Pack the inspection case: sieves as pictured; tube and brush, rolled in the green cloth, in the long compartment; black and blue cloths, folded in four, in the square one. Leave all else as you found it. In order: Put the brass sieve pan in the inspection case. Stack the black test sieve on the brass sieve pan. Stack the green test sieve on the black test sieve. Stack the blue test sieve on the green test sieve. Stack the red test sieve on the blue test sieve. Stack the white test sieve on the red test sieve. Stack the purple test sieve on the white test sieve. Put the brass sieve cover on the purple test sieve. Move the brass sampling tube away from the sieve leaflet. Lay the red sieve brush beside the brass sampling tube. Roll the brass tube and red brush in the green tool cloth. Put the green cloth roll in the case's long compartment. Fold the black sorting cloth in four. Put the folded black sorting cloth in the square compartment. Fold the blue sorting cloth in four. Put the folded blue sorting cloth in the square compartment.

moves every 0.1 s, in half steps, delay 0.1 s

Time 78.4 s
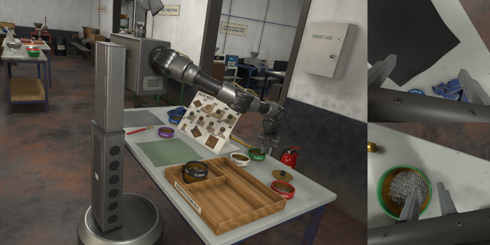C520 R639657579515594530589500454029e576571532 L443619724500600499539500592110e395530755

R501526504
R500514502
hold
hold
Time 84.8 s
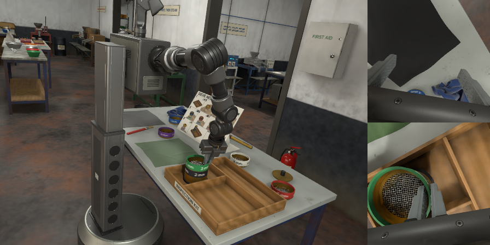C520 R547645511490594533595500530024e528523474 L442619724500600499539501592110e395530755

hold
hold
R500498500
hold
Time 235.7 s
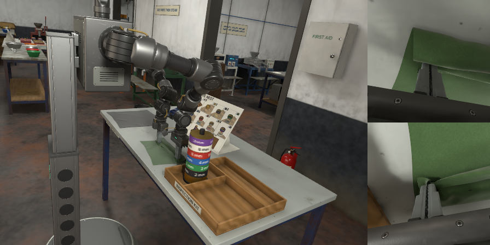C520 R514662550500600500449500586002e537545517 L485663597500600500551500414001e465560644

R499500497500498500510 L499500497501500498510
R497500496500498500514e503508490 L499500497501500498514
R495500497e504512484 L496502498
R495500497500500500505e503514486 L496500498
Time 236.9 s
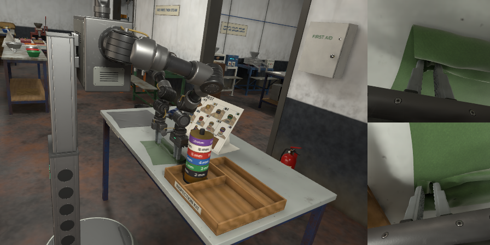C520 R513662549500600500448500586018e537548514 L484664596500600501551501414018e466561643

hold
R496490498 L496492498500500500503
R491480495500500500503e507500483 L493482496500500500504
R484470492e510498476 L489472494
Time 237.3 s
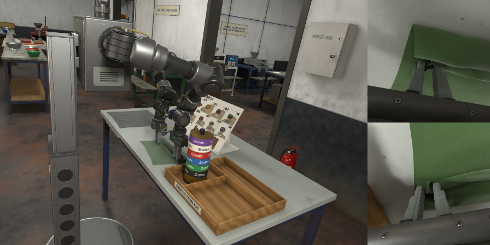C520 R512661549500600500448500586018e537548514 L484663596500600501551501414019e466561643

R475468487499502502504e508504475 L483470493
R464474486500506500500e503508486 L474472493500502500500
R450486483500512500500e497514496 L463480497500502500504
R441496483500514500500e493514510 L457490500500502500500
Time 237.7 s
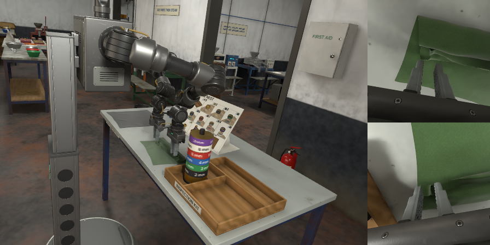C520 R506656546500600500452500588022e539549509 L479657594501600501550500414023e466558646

R440500485500516500505 L452498502499502502500
R440500485500514500500 L452500502499504502500
R439502484500514500500 L450500501500504500504e490504511
R441506483499514502500 L453502500
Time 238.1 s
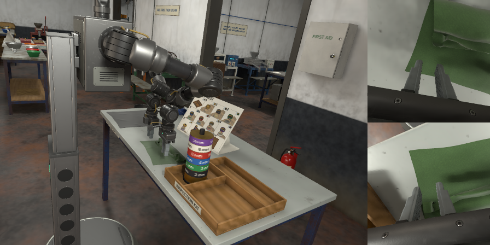C520 R496655544500600500460500591027e537552512 L471657595500600500549500413028e464559648

R445510480499512502500 L454506498500502500500
R454514481 L462510496
R462518482 L470514493
R473518486 L480516492
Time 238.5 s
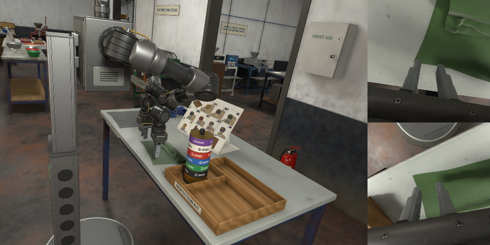C520 R485658540499600500466500594027e534557514 L463658594501600500548500412027e461561649

R483514489 L487514491
R490508493 L494508495
hold
hold
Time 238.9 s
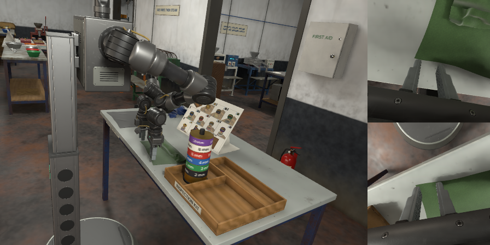C520 R482660538499600500466500594027e532561515 L460660593500600500548500412027e461564648

hold
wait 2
R503508499 L502508501
R502518501 L502518501
R502528501e491528486 L502528501
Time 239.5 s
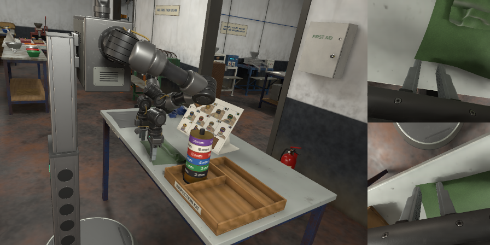C520 R483662538499600500466500594027e532562514 L460662593500600500548500412027e460565648

R501530503e491536478 L502530501
R500526500e491534478 L502526501
R501518498 L502518501
L500510500
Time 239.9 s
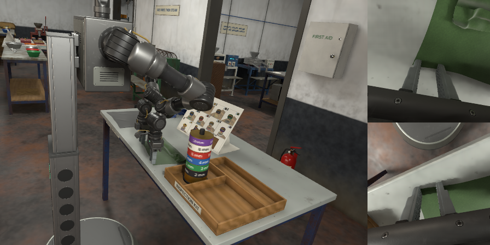C520 R483666538499600500466500594027e531567511 L461666593500600500548500412027e459567648

R500504500
hold
hold
R499504502500500500497 L501506498500500500496
R498504504500500500493 L502506496500500500492
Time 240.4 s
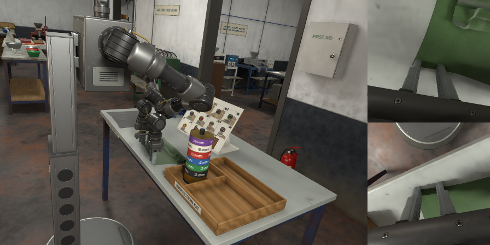C520 R483667538499600500466500594027e530568511 L461667593501600500548500412027e458568648

hold
R500504504500500500496 L502506496499500502493
R500504504 L502506496
R499504506500500500496 L503506495500500500496
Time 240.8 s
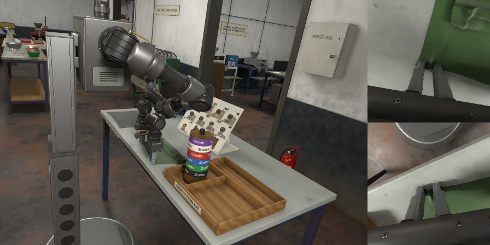C520 R482667539500600500466500594016e530568512 L461667593500600500548500412016e459568647

R497504505 L503506495
R497504505500500500496 L503506495500500500496
R497504505 L503506495
R497504505500500500495 L503506495500500500495
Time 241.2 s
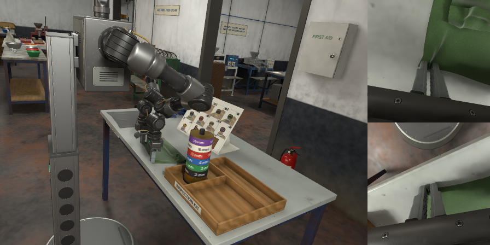C520 R482667540500600500466500594007e530568512 L462667592501600501548500412007e460568646

R496504507 L503506495
R497504505 L503506495
hold
hold
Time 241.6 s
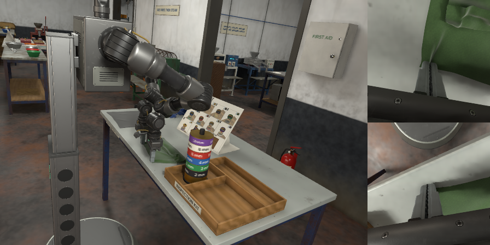C520 R482667541500600500465500594002e529568514 L462667591501600501548500412002e460568645

hold
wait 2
R500496500 L500500500
R502488501 L502494501
R504478502 L504488502
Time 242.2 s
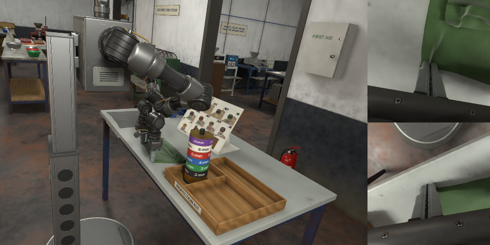C520 R482666541500600500466500594002e529568514 L462666591501600501548500412001e460568645

R504472502 L506480501
R505470503500498500500 L505478503
R506466505 L507476504
R511462506499498502500 L509474505499500502500
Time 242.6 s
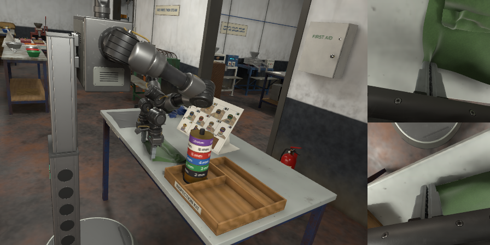C520 R483661542500600500465500594002e531565514 L463663591501600501548500412001e461566646

R514458507499498502500 L512470506
R521454511498496504500 L516468508498500504500
R527452517496496507500 L520468508496500507500
R535450518495496509500 L522468509495500509500
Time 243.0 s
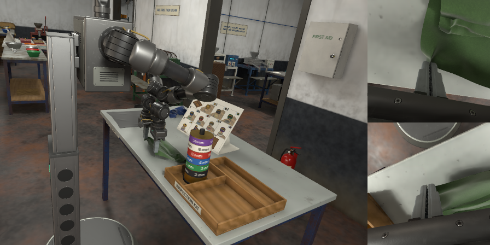C520 R486652544498600500463500593002e533558515 L466657593499600499548500412001e463561647

R539454520496496512500 L527468514494500511500e510458512
R548456525496494512500 L532468517494500511500e508460511
R552460529496492512500 L537470519494500511500e506464510
R559466533494492511500 L542476519494500511500
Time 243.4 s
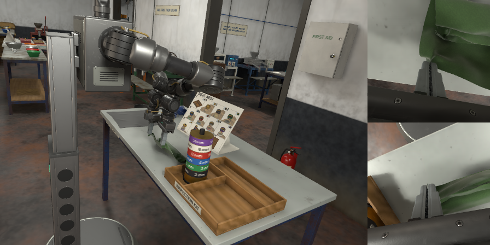C520 R496642549490599496459500591002e539546512 L472650596491600496548500412001e464552650

R562474532494494511500 L544480520494500511500
R560486531495494509500e504470505 L543490522495500509500
R559494530495494509500 L541496521495498509500
R554502530496494507500 L542502519496498507500
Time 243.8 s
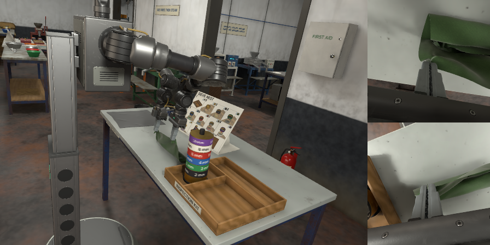C520 R507639555484598492455500589002e540540512 L481648600485598492548500412001e465549651

R554506530496496507500 L540504519496498507500
R550510526497496505500 L535506518497498505500
R545512521497496505500 L534508518497496505500
R537516519498496504500 L532510517
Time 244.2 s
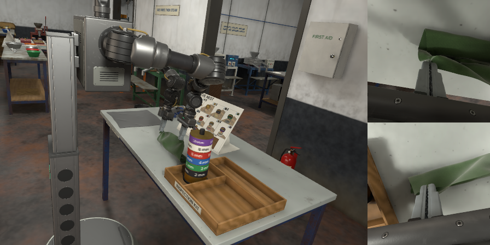C520 R517640560479597489453500588002e538540517 L488648604480597489549501413001e467548649

R534520518499496502500 L529514513496498503500
R530524516499496502500 L528514512
R529526513499496502500 L523514512499498502500
R524526510499496502500 L521514511
